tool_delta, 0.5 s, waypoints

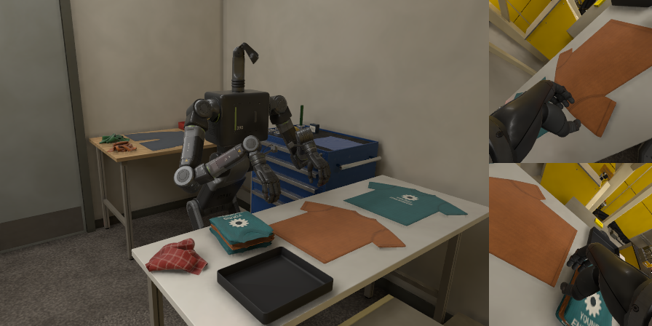R 111 554 1364, 0 100 1, 58 0 -81, 36, tips 15 22 124, 21 72 125, 4 73 125, -12 73 122, -28 75 109. L 336 564 1585, 0 100 0, -58 0 81, 36, tips 15 -21 125, 21 -72 125, 4 -72 125, -12 -73 122, -28 -75 109. Base. Camera 1482, 0 29 96, 100 -2 0

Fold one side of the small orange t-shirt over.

R502506520500500500501t500500500i500500500m500500500r500500500l500500500 L502510518500500500499t500499500i500501500m500500500r499501500l500500500 B500500500
